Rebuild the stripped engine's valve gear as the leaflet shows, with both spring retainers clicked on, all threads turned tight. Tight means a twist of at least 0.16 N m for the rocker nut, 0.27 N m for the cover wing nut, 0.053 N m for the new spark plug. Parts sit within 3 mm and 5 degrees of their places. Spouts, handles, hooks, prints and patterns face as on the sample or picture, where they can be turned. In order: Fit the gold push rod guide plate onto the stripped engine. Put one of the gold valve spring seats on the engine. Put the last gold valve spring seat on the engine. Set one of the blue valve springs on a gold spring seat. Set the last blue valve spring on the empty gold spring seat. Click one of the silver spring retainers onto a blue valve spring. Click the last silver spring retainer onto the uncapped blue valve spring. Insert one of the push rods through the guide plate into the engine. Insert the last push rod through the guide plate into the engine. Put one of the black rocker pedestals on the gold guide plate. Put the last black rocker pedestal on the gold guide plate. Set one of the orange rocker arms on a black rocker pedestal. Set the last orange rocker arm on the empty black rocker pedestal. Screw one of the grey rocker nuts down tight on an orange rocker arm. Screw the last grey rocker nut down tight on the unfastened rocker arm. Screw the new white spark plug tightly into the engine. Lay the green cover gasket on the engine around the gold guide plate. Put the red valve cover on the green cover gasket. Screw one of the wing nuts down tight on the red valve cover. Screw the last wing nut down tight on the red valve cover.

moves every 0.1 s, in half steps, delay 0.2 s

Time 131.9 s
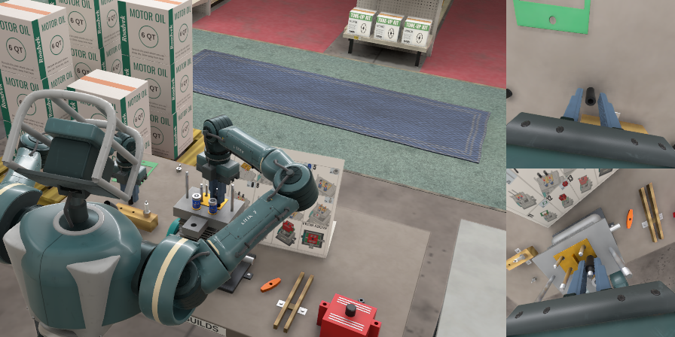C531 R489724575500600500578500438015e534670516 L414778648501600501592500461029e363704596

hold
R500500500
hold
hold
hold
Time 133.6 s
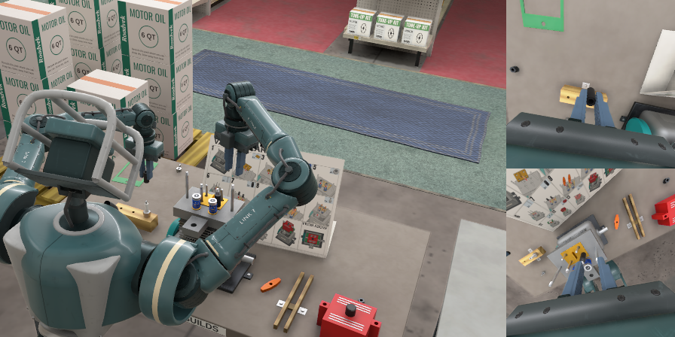C531 R502700576496600497575501434032e533664511 L434745637501600501592500461015e370687595

R568558482497506503500e538534470 L569424452
R563576479497506503500e540540468 L568426451
R556586476497506503500e538544468 L567428447
R547594474495506505500e535546467 L566432443
R541598474495506505500 L568434440
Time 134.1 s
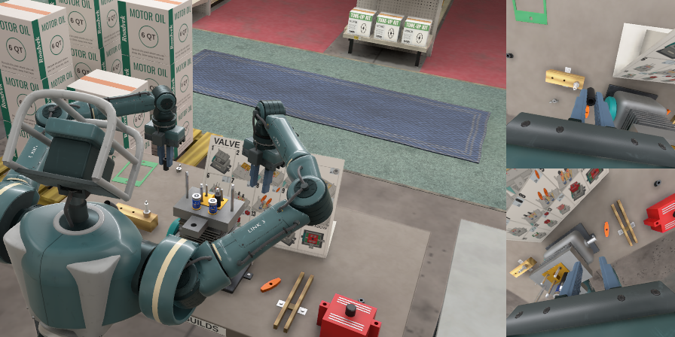C531 R519715571492600494572501430032e542673503 L451725624501600501592500461015e383678591

R535600473495506503500 L567436436
R529600475497504503500 L566440431e556466466
R523602474497504503500 L562446425e555466464
R521602474497506503500 L561452419e551472463
R515604476497506503500 L553464415e541478467
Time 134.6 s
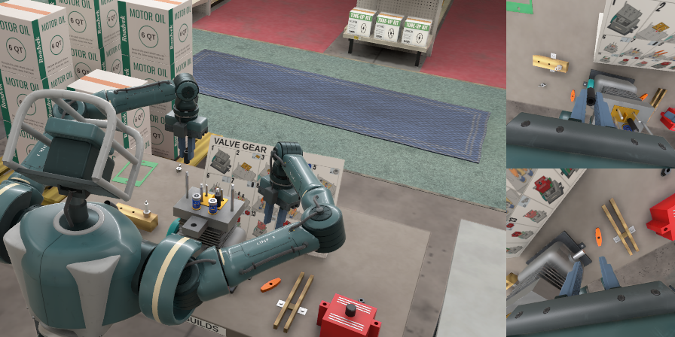C531 R528742564488599490568501427032e549685496 L468709606500600501592500461015e398669583

R511602477497504505500 L545478413e532480472
R504590481497504505500 L530494419
R500576484497504503500 L518506430
R498554490 L505514452
R497536495498502500500 L499514469
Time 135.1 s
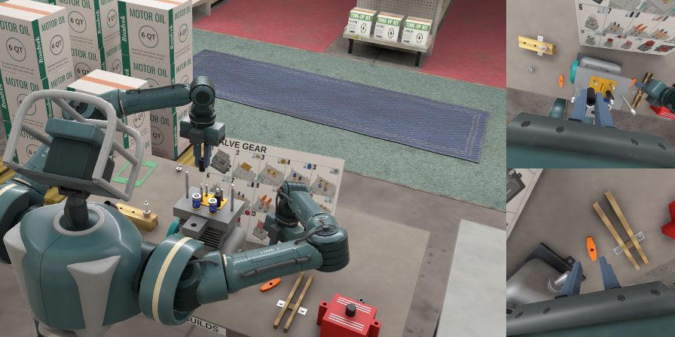C531 R530766559484598488565501424032e552695494 L478705584500600501592500461015e405664577

R497520497 L496510484
R498510499 L498506492
R500504500
hold
hold
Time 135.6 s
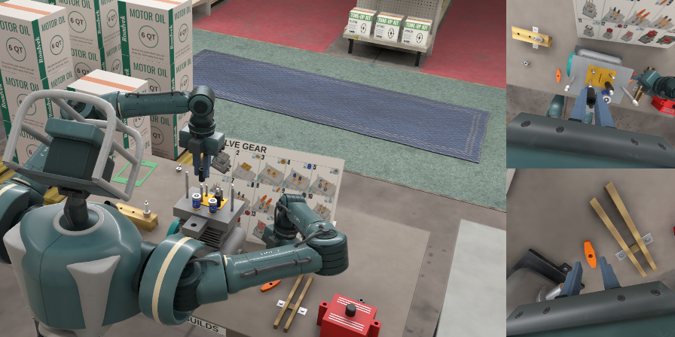C531 R530772558484598487564500423032e552697495 L478707580501600501592500461015e404664577

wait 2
L500510500
L498518500498500500500
L498522500
L498522500
L500532500
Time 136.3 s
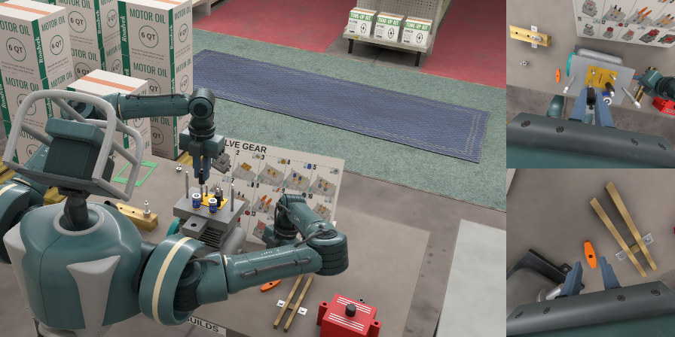C531 R530772558484598487564500423032e552697495 L478710580500600500592500461015e403666579

L500542500e496512509
L500550502e496514509
Re499492502 L500548500
L500538500
L500524500
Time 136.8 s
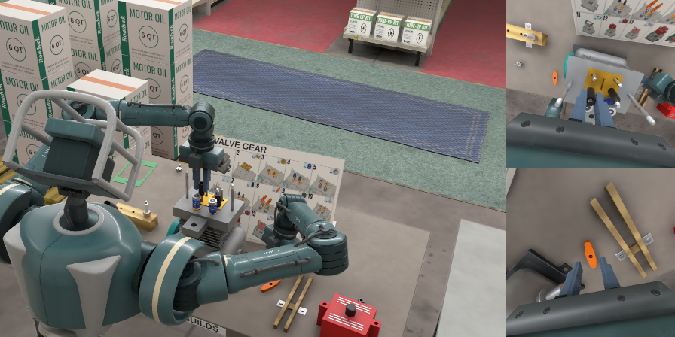C531 R530772558484598487564500423032e552696495 L478721580500600500592500461015e403669581

hold
L500504500
hold
hold
L500502500500500500510
L500502500500500500509
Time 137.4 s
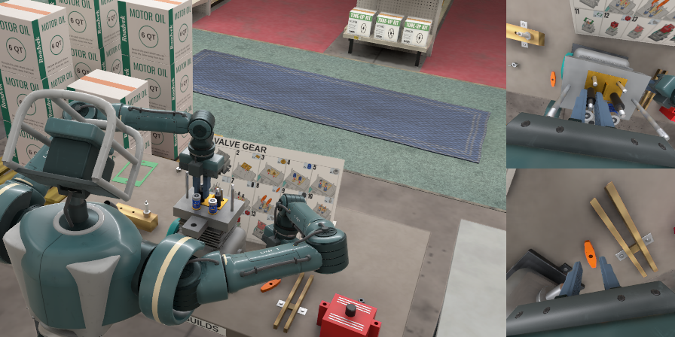C531 R530772558484598487564501423032e552696495 L478724580501600500592499461015e403671582

hold
hold
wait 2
L500484500
L500468500500502500500
L500448498500504500500
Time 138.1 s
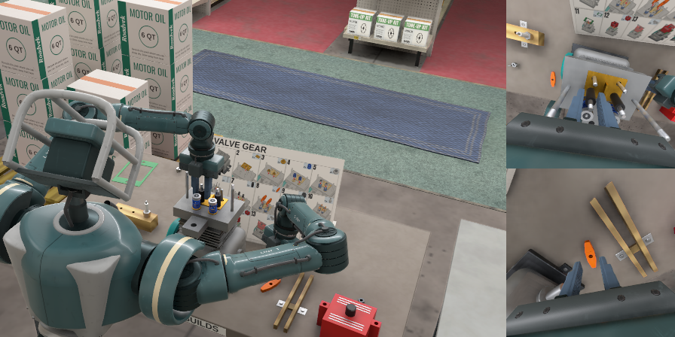C531 R530772558484598487564501423032e552696495 L478723580501600500592500461024e403670582

L497438495500508500500
L488438484500516500500
L477448475500522500500
L464466470500526500500e465476500
L452488471500526500540
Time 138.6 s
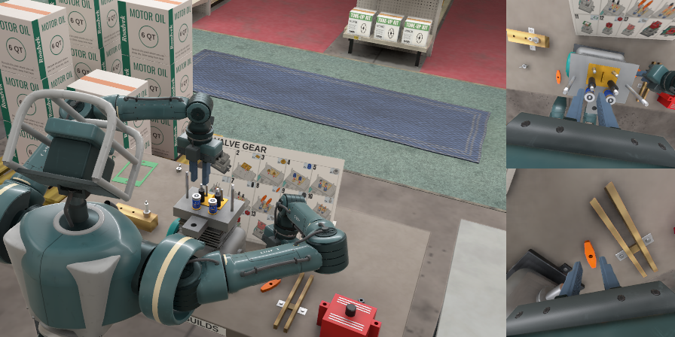C531 R530772558484598487564501423032e552696495 L476709577501600500587499451024e401665579

L444514474500528500540
L442536481500532500540
L439554488500536500540
L441564494498538500537
L448568498499538502500
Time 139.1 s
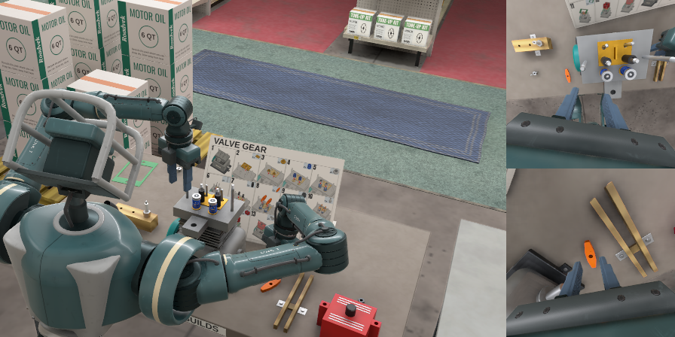C531 R530772558484598487564501423032e552696495 L461714571501600501570500429054e387666585

L453570501500538502500e458534522
L455572503500538500500e460536520
L458572506500538500500e462540520
L461574507500540500500e465542517
L463572507500540502500
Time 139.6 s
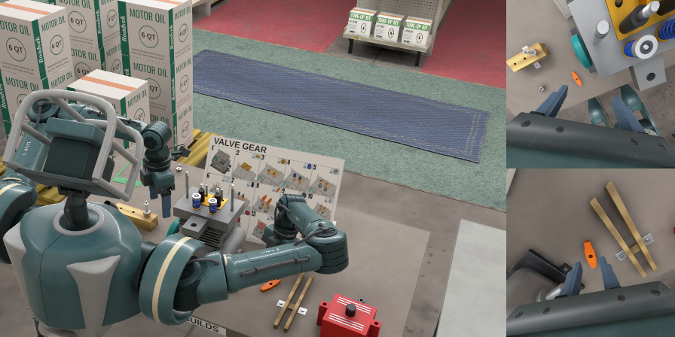C531 R530772558484598487564501423032e552696495 L449732572501600500542500409082e376676591

L467572508500538500500
L469570509500538500500
L471572509500538500500
L471572509500538502500
L476570510500538500500
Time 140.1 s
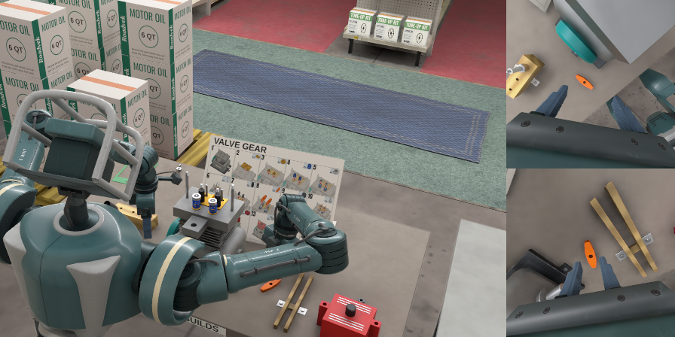C531 R530772558484598487564501423032e552696495 L440751574501600500507500400082e368688594

L480568509500538500500e484532504
L481562507500534500500e490528502
L487552505500530500500e494524501
L493538504500522500500
L497526503500514500500
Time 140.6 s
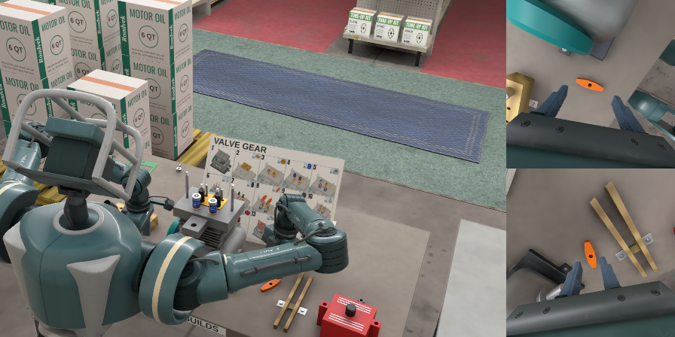C531 R530772558484598487564501423032e552696495 L435768576501600500475500403082e364696596

L498514500500508500500
L500508500
hold
hold
hold
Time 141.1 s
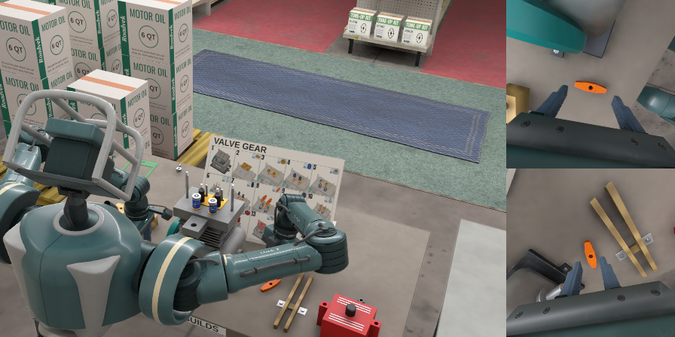C531 R530772558484598487564501423032e552696495 L435772576501600500468500405082e364699596

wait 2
L500510500
L500520500
L498536500
L498544500502500500500
L500540500
L500526500
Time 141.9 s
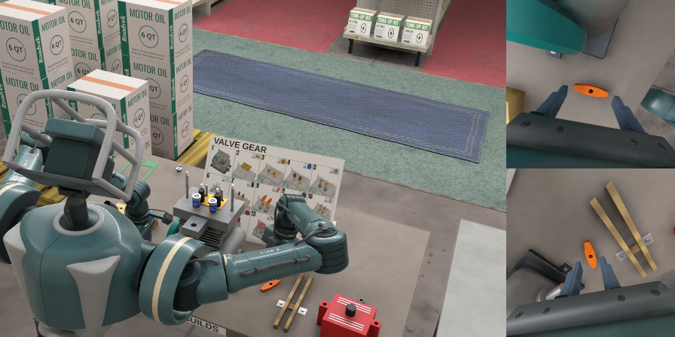C531 R530772558484598487564501423032e552696495 L434779576501600501468501405082e365702596

L500512500
hold
hold
L500500500500500500460
L500500500500500500460
L500500500500500500460
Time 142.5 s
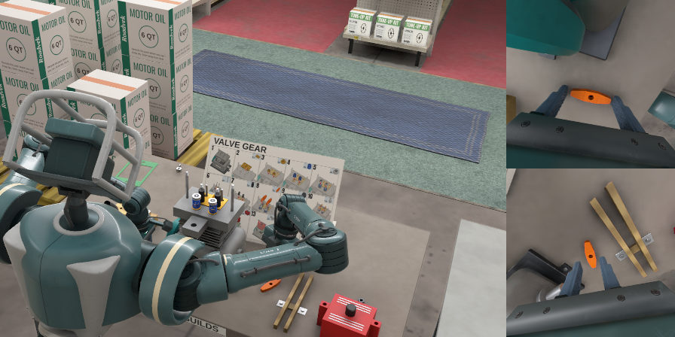C531 R530772558484598487564501423032e552696495 L434782577501600501468501405080e365704596

L500500500500500500460
L500500500500500500490
L500500500500500500490
L500500500500500500490
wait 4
L500486500
L500468500
L502440500500502500500e498460499
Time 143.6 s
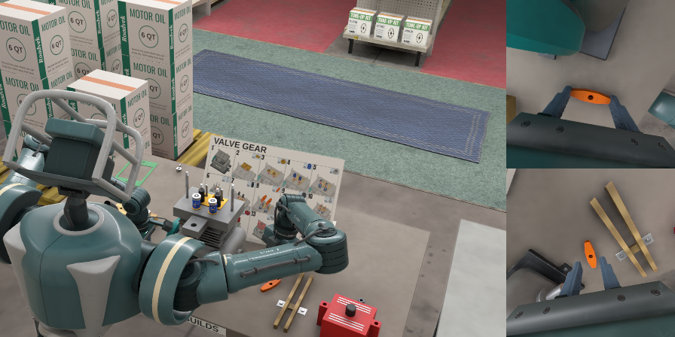C531 R530772558484598487564501423032e552696495 L434782576501600501468501405069e365704596

L504416499e497450497
L508398500500502500500e497448495
L510392500498504500500e498448492
L515390501e504444491
L518392500500502500500
